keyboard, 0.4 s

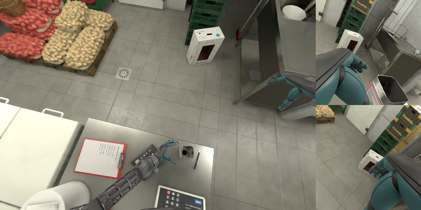R 473 462 227, 0 100 0, -5 0 100, 96, tips 15 -12 123, 21 106 124, 4 106 125, -13 107 122. L 112 848 13, 89 45 -9, -10 -1 -100, 96, tips 15 12 123, 21 -106 124, 4 -106 125, -13 -107 122. Base. Head -3 69. Camera 963, 0 93 36, 100 0 0

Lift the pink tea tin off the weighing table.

L> d5 f5
